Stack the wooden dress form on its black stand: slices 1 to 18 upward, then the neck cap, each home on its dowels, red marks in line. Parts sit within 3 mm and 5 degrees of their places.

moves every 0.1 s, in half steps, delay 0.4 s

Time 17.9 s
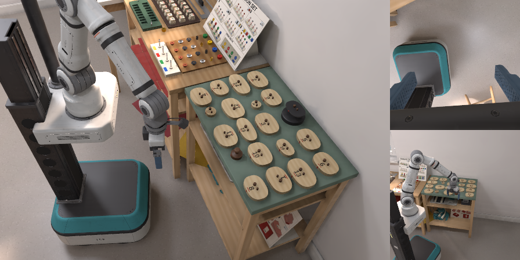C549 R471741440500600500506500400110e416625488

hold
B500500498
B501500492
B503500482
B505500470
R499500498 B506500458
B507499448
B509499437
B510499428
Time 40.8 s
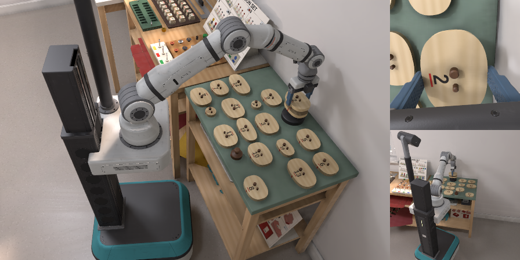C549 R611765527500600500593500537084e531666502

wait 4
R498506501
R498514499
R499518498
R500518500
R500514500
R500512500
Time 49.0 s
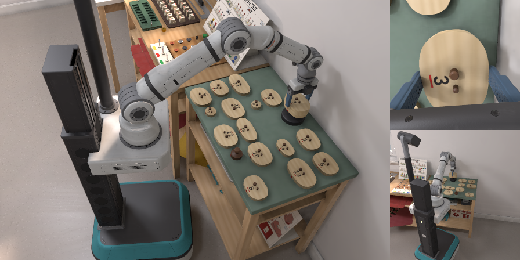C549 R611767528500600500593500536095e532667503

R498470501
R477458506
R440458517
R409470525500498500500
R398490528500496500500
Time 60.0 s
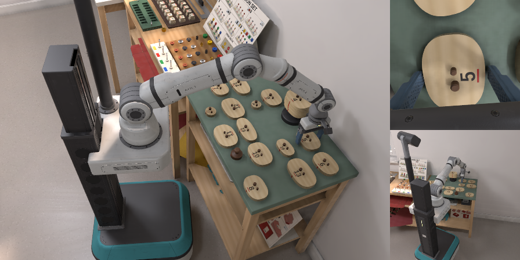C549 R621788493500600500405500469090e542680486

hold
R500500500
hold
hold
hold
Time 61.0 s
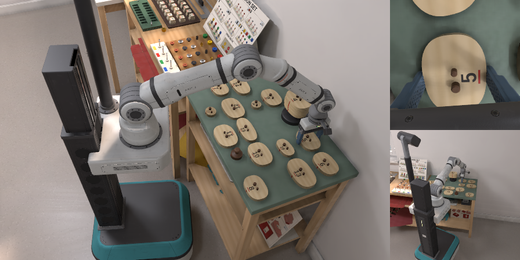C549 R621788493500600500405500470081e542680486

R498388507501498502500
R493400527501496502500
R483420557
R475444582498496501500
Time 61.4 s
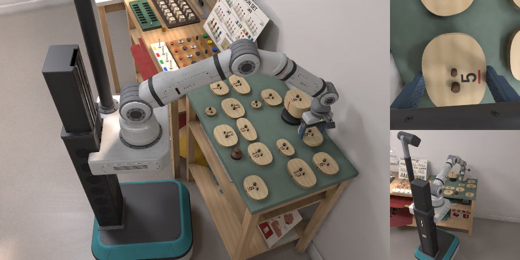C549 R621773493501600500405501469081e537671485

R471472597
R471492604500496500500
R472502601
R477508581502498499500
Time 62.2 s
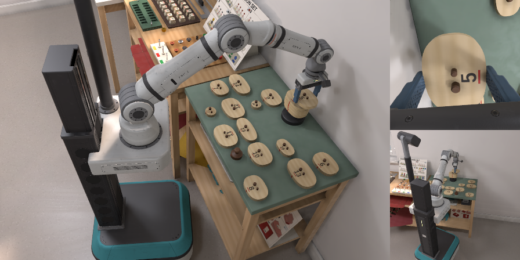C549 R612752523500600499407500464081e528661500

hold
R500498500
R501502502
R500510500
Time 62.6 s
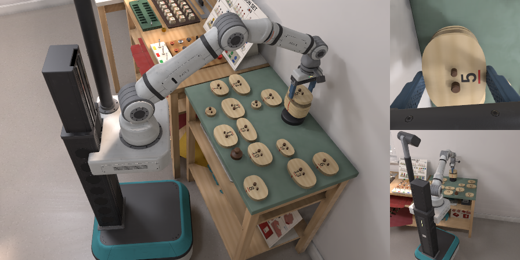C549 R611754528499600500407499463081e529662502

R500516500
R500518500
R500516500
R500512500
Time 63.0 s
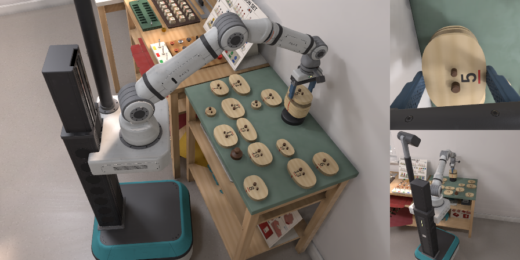C549 R611755528499600500407499463081e529662502

R500508500
R498504501
hold
R498502501500500500500
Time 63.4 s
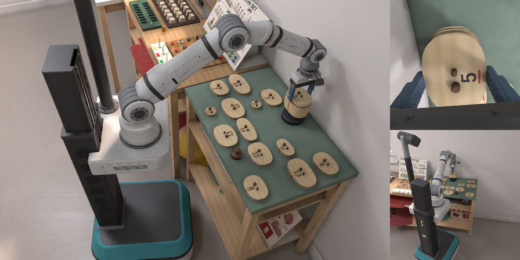C549 R611759528499600500407499463081e530664502

hold
hold
R500502500500500500510
R500502500500500500508
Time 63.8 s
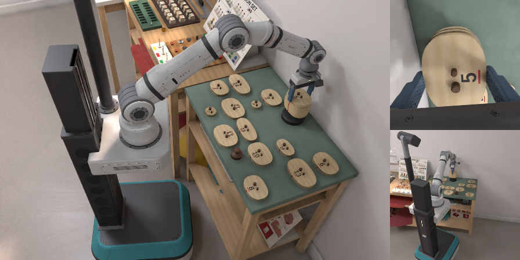C549 R611759528500600500407500463081e530663502

hold
hold
R499488498
R499468498
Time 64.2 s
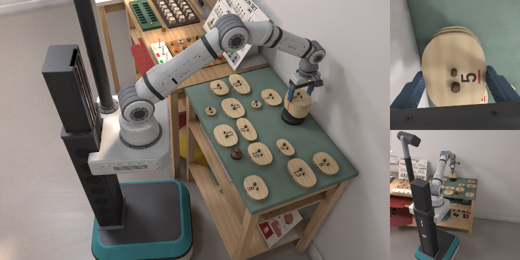C549 R611759528500600500407500463087e530663502

R506456478
R517460441500498500500
R527484410
R532512398501498502500
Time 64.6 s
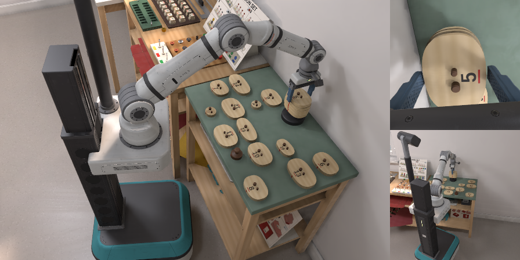C549 R611757527500600500407500463089e529662502

R532530398
R532540400500496500500
R530542400
R530544400499498498500
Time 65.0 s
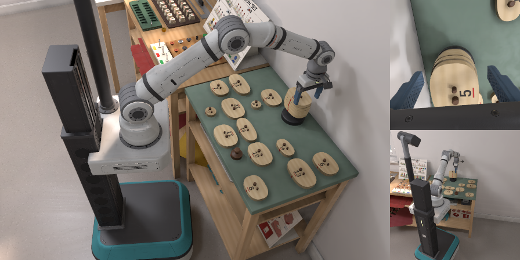C549 R616753511500600500407500462089e531662493

R530544400498498499500
R530544400498496501500
R530546405
R530548407499498498500
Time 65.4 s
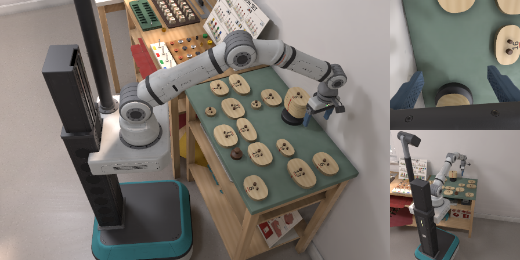C549 R623762489500600501408500460089e537670483

R523542427499498498500
R512536459
R505524486
hold
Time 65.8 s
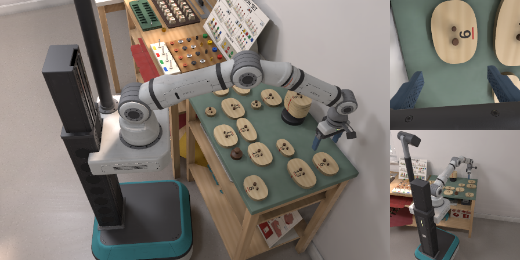C549 R630772468500600500409500458089e543682472

R499500498
hold
hold
R501522502
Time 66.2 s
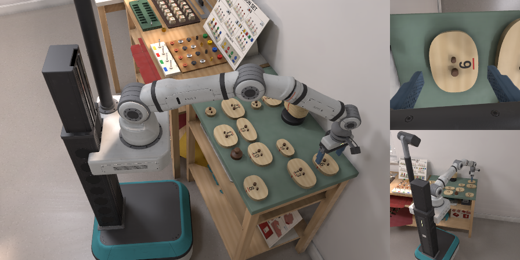C549 R632778463500600500409500458089e545687469

R501542502
R500544500
R500534500
R500524500
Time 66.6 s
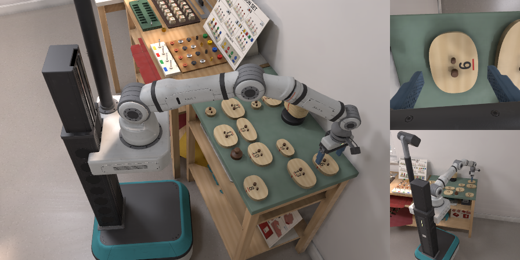C549 R632779462500600500409500458089e545688469

R500516500
R500508500
hold
hold
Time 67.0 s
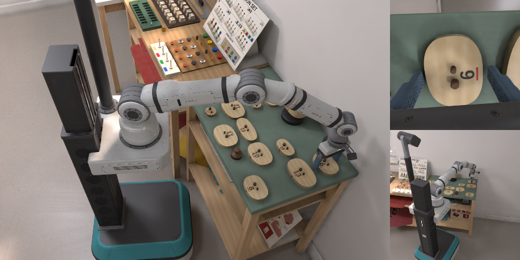C549 R632787463500600500409500458089e546693469

R500498500500500500478
hold
hold
hold
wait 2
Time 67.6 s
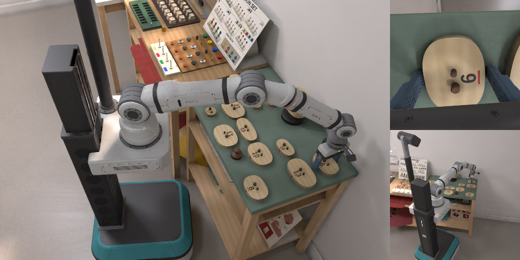C549 R632788463500600500409500458089e546693469

R500496500
R500480500
R497460505
R490438525
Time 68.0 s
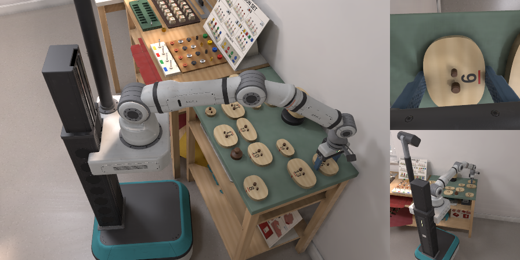C549 R632788463500600500409500458078e546693469

R484426548
R477424569
R475432575501502502500
R474438580
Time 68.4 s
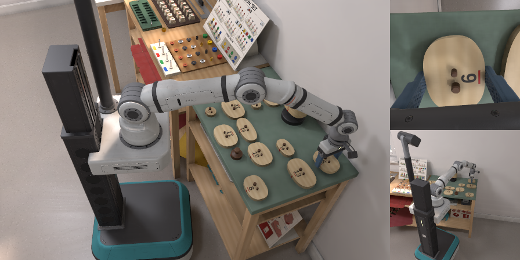C549 R631780465500600500409500458078e545687471

R473440582500502500500
R473440582500504500500
R473440582
R473448584
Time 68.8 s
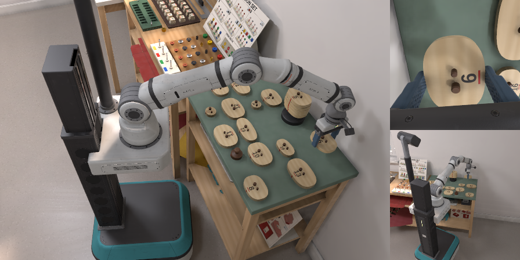C549 R626765480500600500409500459078e539674479

R471454589500502500500
R470464593
R470476595502502499500
R470490595502502501500
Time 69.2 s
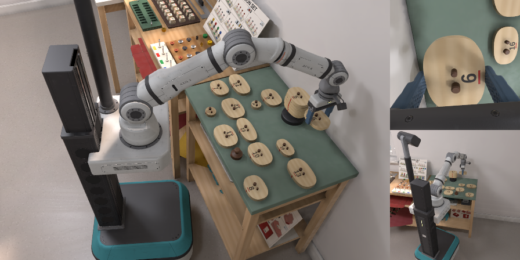C549 R620753498500600500408500460078e533664488

R471502589501502502500
R479512560500502500500
R492516529
R498510509
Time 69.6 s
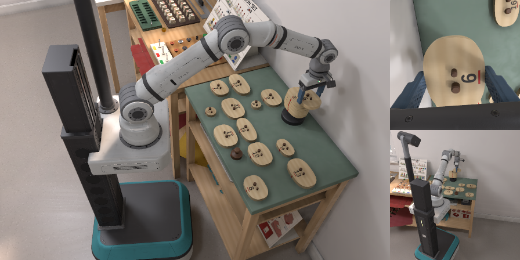C549 R614748519500600500407500462078e528660497

hold
hold
hold
R499506498
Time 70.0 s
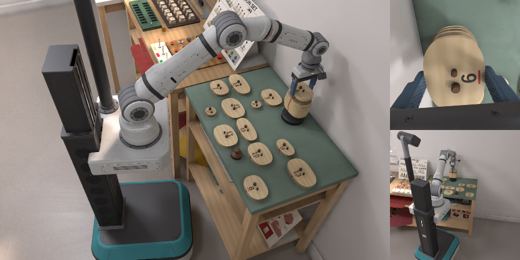C549 R611751528500600500407500463078e528660502

R499514498500502500500
R500518500
R500516500
R500514500
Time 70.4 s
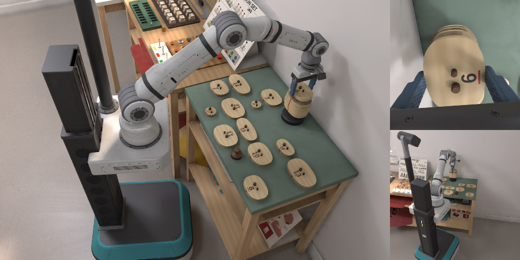C549 R611751528500600500407500463078e528660502

R500512500
R500508500
hold
hold
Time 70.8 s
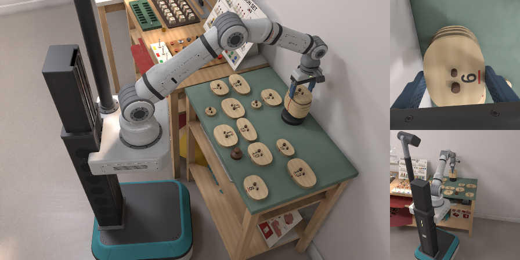C549 R611755528500600500407500464078e528662502

R500502500500500500510
R500502500500500500508
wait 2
R498488501
R498468501
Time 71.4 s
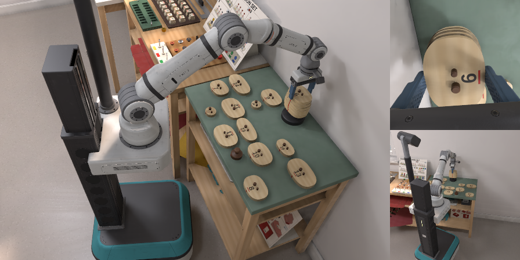C549 R611755528500600500407500464078e529662502

R480456510
R446460530500498500500
R417476546
R406498551500498500500
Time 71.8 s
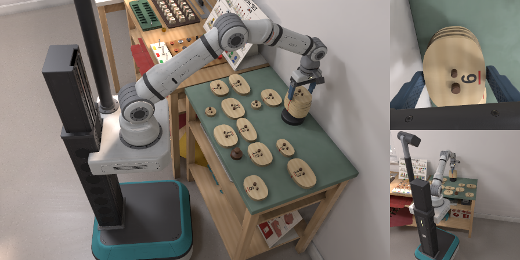C549 R611754528500600500407500464086e528661502

R406518551
R406528551500498500500
R406534551
R406536551501498502500
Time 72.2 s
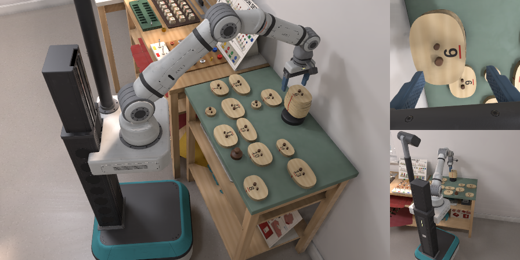C549 R598748535500600500407500463086e517650504

R408538550501498502500
R408538550
R408538550500498500500
R408538550
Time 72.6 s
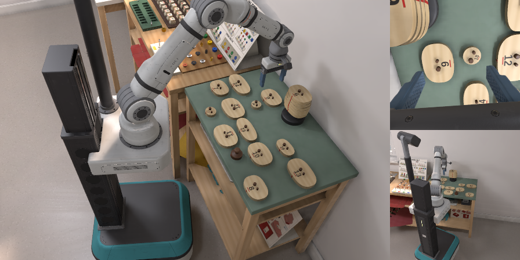C549 R578754545501600500408500462086e508644510

R408538550501498502500
R408538550502496501500
R410540550
R413540547500498500500
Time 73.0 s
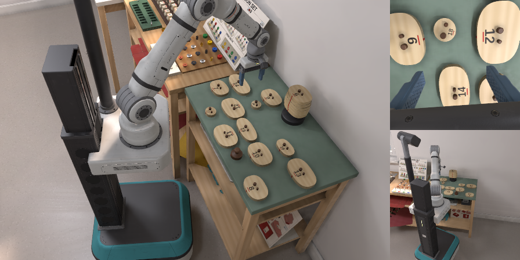C549 R558763556501600499408500460086e501642516

R432538538
R462534521
R487524506
R496510501
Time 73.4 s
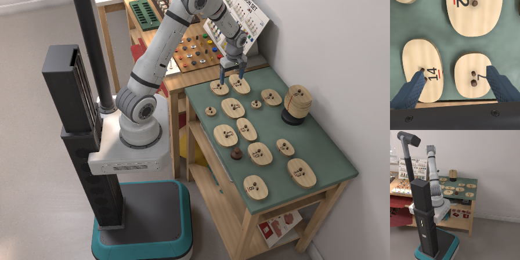C549 R538771567500600500409500459086e494642525

hold
hold
hold
hold
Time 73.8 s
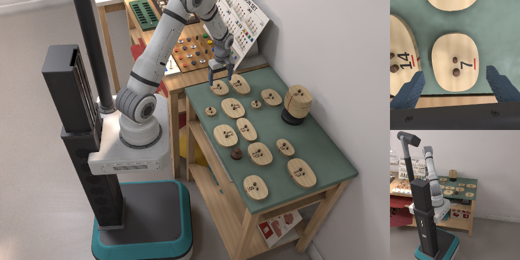C549 R530777571500600500409500458086e494645528

R499520498
R499542498
R500544500
R500534500
R500524500
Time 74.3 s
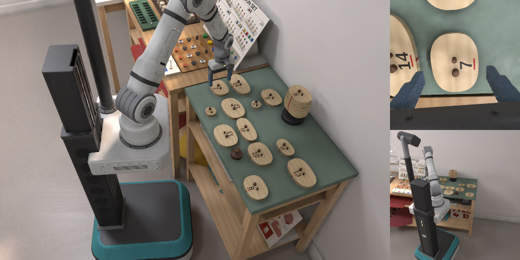C549 R530779571500600500409500458086e494645529

R500516500
R500506500
hold
R500500500
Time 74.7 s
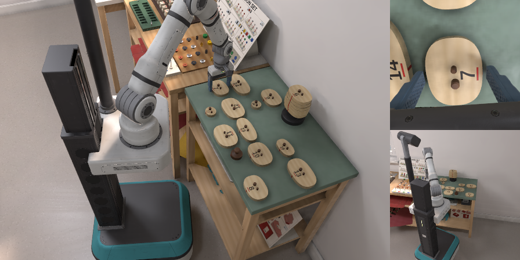C549 R530787571500600500409500458086e497650533

hold
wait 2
R500500500500500500479
hold
hold
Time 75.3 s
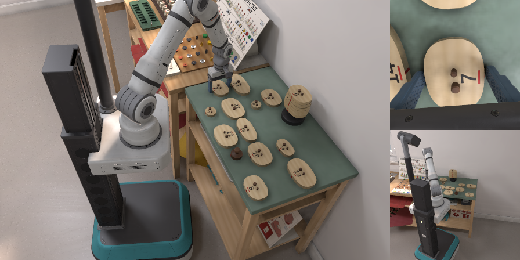C549 R530788571500600500409500458086e498651533

hold
hold
hold
R500488500
R499470498
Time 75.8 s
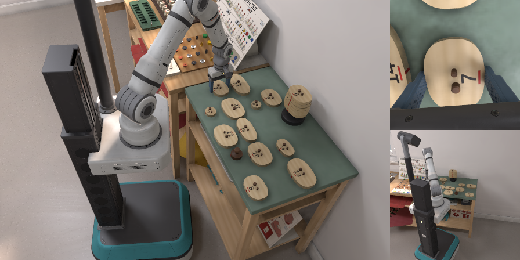C549 R530788571500600500409500458076e498651533

R514452492
R538438479
R561434466
R574442459
R579452457500502500500
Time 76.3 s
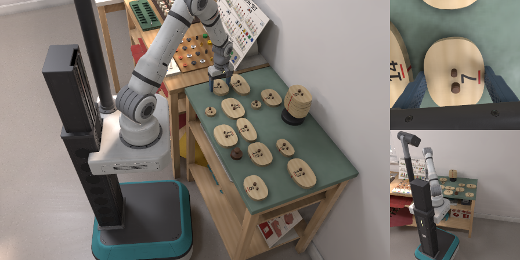C549 R531784571500600500409500458076e496647530

R583454456
R583456454500502500500
R581456455
R581456455
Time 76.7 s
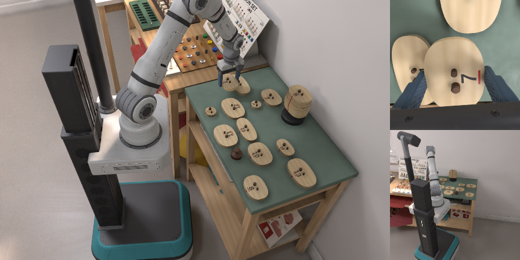C549 R544771563500600500409500458076e499643520

R581456455498502499500
R581456455
R581456457500502500500
R583456456500502500500
